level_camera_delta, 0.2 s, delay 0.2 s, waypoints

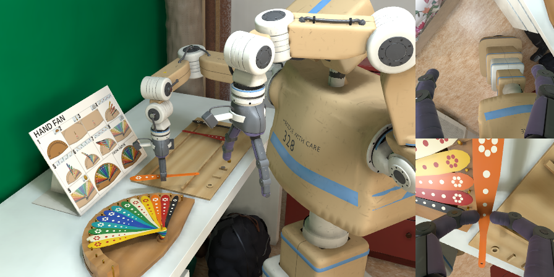R -148 873 1420, 0 100 0, -15 1 99, 12, tips 0 -15 130, 0 14 130. L 71 510 852, 0 100 0, -44 0 90, 126, tips 0 75 146, 0 -74 147. Base. Camera 1678, 0 46 89, 100 0 0

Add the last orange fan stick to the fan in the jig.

R460500380500479500488t500503499i500497498 L500500499500500500500 B500500500
